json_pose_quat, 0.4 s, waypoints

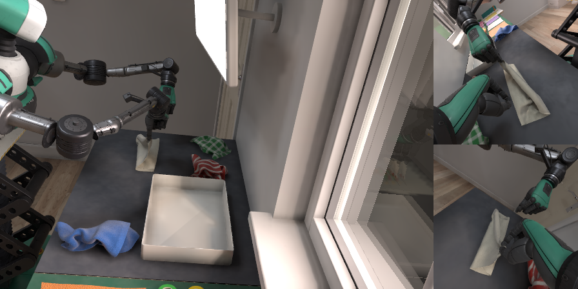R 528 91 119, -9 1 -100, 4 100 1, 0, tips 15 39 123, 17 53 125, 7 45 64, -10 43 57, -22 41 52. L 544 260 118, -14 -1 -99, -7 100 0, 0, tips 14 -42 124, 17 -54 126, 6 -43 68, -10 -41 61, -21 -40 55. Base. Camera 620 -1323 808, 10 89 -44, 99 -5 13
{"right": {"position": [0.528, 0.091, 0.119], "rotation": [0.045, -0.022, -0.999, -0.006], "gripper": 0.000, "thumb": [0.015, 0.039, 0.123], "index": [0.017, 0.053, 0.125], "middle": [0.007, 0.045, 0.064], "ring": [-0.010, 0.043, 0.057], "little": [-0.022, 0.041, 0.052]}, "left": {"position": [0.544, 0.260, 0.118], "rotation": [0.068, 0.033, -0.997, 0.002], "gripper": 0.000, "thumb": [0.014, -0.042, 0.124], "index": [0.017, -0.054, 0.126], "middle": [0.006, -0.043, 0.068], "ring": [-0.010, -0.041, 0.061], "little": [-0.021, -0.040, 0.055]}, "base": [0.000, 0.000, 0.000]}

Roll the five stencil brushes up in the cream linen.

{"right": {"position": [0.493, 0.089, 0.119], "rotation": [0.017, -0.022, -1.000, -0.005], "thumb": [0.016, 0.047, 0.121], "index": [0.018, 0.045, 0.122], "middle": [0.007, 0.045, 0.063], "ring": [-0.010, 0.043, 0.056]}, "left": {"thumb": [0.015, -0.046, 0.123], "index": [0.018, -0.049, 0.124], "middle": [0.006, -0.043, 0.069]}}
